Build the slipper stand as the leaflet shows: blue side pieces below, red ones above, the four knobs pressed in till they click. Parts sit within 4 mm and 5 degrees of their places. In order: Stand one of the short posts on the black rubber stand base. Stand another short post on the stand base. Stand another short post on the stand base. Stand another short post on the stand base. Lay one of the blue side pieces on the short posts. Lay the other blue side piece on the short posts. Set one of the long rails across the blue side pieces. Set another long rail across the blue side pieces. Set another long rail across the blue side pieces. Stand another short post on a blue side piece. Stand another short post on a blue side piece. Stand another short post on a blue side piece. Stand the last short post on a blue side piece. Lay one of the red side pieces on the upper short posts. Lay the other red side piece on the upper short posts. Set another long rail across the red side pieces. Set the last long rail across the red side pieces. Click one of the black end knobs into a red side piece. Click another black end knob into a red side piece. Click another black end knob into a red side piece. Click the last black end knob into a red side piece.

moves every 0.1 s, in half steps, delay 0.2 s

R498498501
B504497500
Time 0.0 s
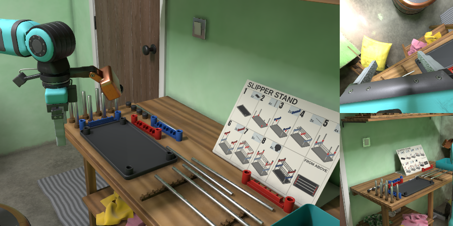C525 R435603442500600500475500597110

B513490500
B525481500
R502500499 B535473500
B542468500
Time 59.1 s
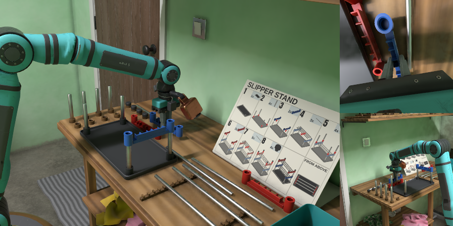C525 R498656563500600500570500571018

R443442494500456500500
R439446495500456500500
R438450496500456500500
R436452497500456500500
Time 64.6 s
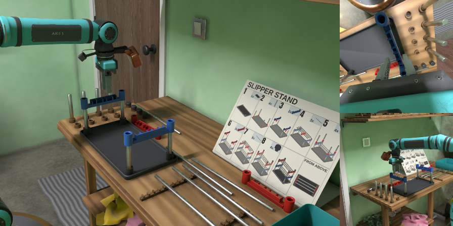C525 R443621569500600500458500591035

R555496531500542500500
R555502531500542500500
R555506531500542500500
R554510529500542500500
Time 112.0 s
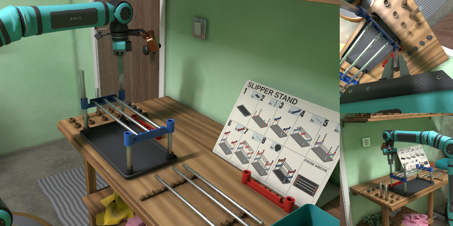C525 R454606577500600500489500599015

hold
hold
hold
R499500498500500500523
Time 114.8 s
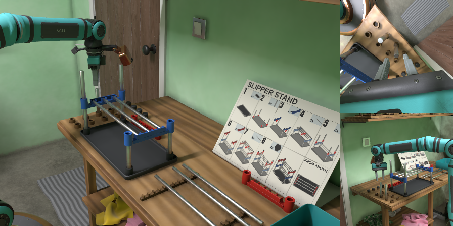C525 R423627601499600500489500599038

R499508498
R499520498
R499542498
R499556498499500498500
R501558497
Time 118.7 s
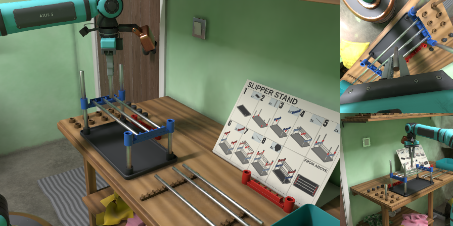C525 R454593528499600501489499599015

R550502377
R550506377
R549510379
R545514385
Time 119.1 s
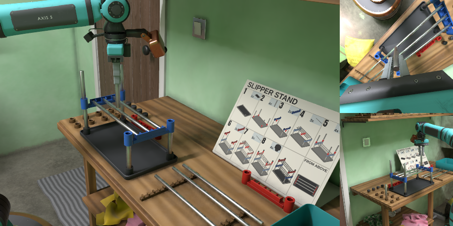C525 R463593505500600501489499599015

R539522403
R529530425
R518532455498500501500
R507528480
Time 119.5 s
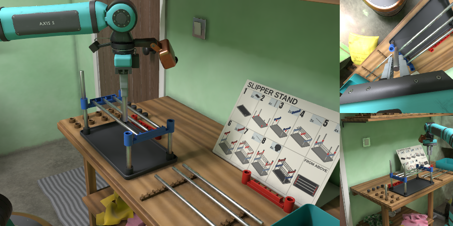C525 R470597487500600501489499599015

R500516496
R497506499
hold
hold
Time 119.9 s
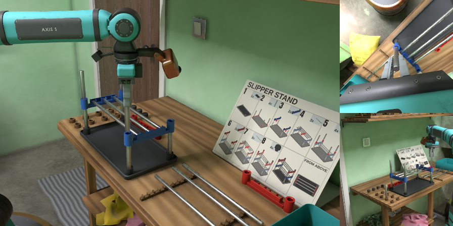C525 R471601484499600500489500599015

hold
R498498501
R499498503
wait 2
R496498502
hold
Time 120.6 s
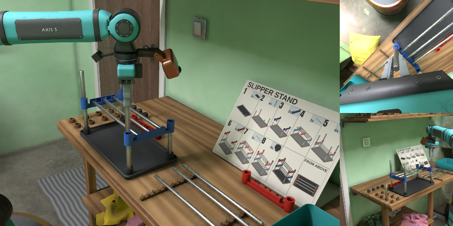C525 R471601485499600500490500599015

hold
hold
R498502501
R498506501499500498500
R498510501
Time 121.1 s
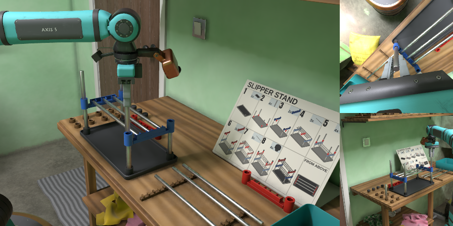C525 R471601485499600500490500599015

R497512499
R497512499
R497512499
R498510501
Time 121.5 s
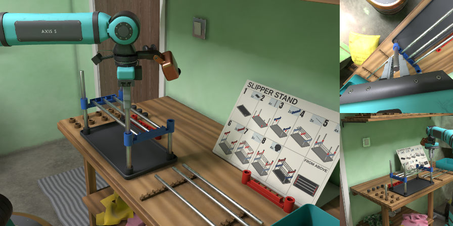C525 R471604485500600500490500599015

R498510501
R498510501
R498512501
R497512499
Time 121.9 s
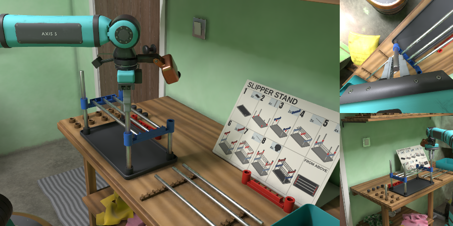C525 R471606485500600500490500599015

hold
hold
R498500501
hold
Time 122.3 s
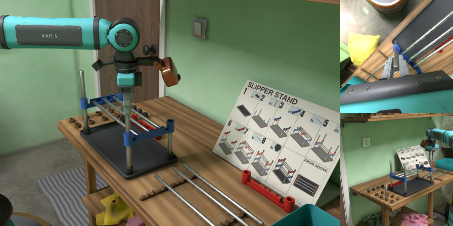C525 R471608485500600500490500599015

hold
R498500501500500500523
hold
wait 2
R497494499
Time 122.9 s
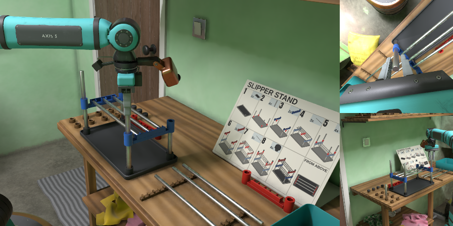C525 R471608485500600500490500599038

R497482499
R497464499
R498440501
R495424504
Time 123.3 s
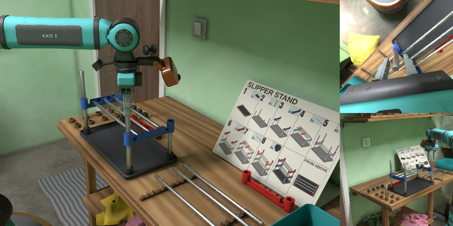C525 R471606485500600500490500599038

R483428522498498501500
R469444544497496499500
R453468574495494498500
R442484594492494497500
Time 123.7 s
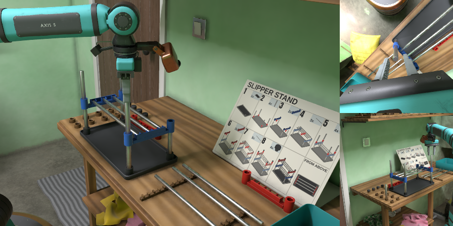C525 R470594487500600499489501599038

R437498607492494497500
R437506612492494497500
R439510613493494499500
R441514612493494499500
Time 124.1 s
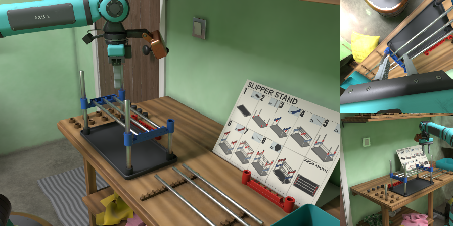C525 R460592504502600494485506599038

R441514612493496499500
R439516613492496497500
R440520615493498499500
R440522615493498499500
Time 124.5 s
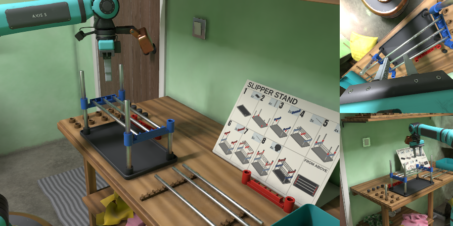C525 R449594525504599488482512598038

R441522612493500499500
R441522612493500499500
R440524610494502501500
R439528613496504502500
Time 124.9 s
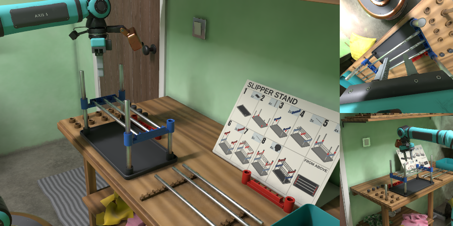C525 R439598546506598483481518597038

R439530611496504502500
R438532609498506501500
R436538605501506502500
R433546603504508505500
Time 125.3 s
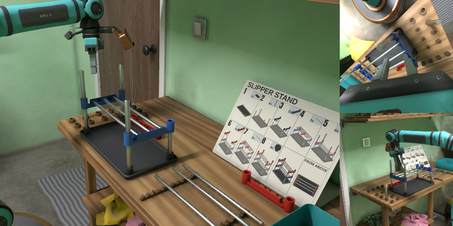C525 R428603566506598479483522596038

R433562594511508506500
R436574584519508505500
R450578562527508506500
R466574538528506505500
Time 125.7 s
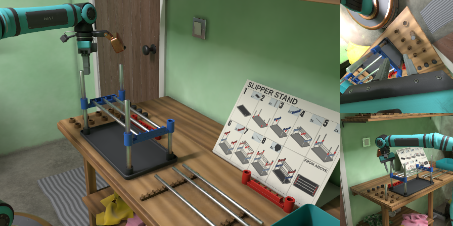C525 R416613585503598482487519597038

R483556520526504504500
R492538508519502503500
R497518503512500502500
hold
